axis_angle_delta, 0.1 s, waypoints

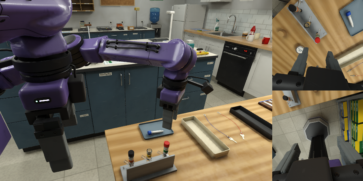R 351 -74 336, 0 0 -100, 0 -100 0, 94. L 629 60 219, 0 0 -100, 69 73 0, 46. Camera 418 -308 544, 22 86 -47, 97 -25 0

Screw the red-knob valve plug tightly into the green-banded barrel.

done
